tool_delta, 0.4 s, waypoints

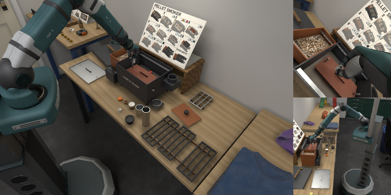R -79 697 1050, -1 100 -1, 59 1 81, 5, tips 15 33 124, 15 61 125, 7 45 63. Base. Camera 1658, 1 70 71, 100 -1 0

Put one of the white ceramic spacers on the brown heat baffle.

R542537525498501494495t502515495i503485495m500499501 B500500500
